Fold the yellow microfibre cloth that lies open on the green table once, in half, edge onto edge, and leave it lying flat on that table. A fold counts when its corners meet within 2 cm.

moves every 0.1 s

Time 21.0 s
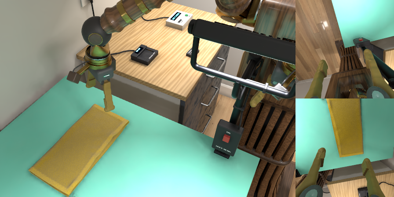C546 R463653394491600497443497582100e535561409 L575630359500600500413500550100e648570338

hold
hold
hold
hold
hold
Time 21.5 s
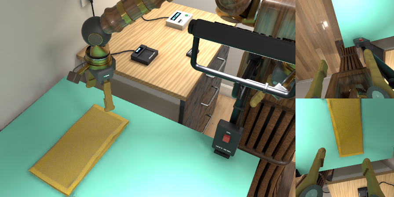C546 R463654394491600497443497582100e535561409 L575630359500600500413500550100e648570338

hold
hold
hold
hold
hold
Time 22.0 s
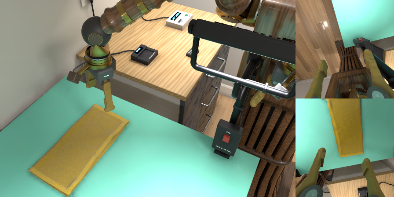C546 R463654394491600497443497582100e535561409 L575630359500600500413500550100e648570338

hold
hold
hold
hold
hold
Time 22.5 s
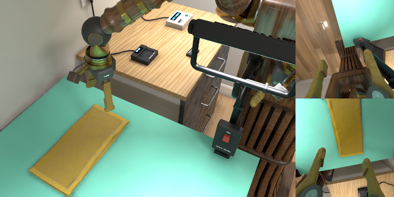C546 R463654394491600497443497582100e535561409 L575630359500600500413500550100e648570338

done
